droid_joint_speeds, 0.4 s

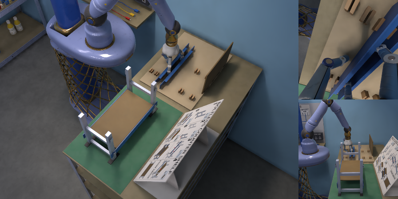R joints -14 31 10 122 -11 27 33, 413 154 27, 1 1 -100, 100 1 1, 83, tips 0 -6 146, 61 36 147, -62 36 147. Torso joints 579. Base. Camera 938 -775 1259, -32 45 -83, 81 59 1

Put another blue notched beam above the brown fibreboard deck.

[0.00, 0.00, 0.00, 0.00, 0.00, 0.00, 0.00, 0.38, 0.000, 0.037, -0.031, 0.000, -0.004, 0.000, 0.005, -0.004, 0.002, 0.000, 0.000, 0.000, 0.000]
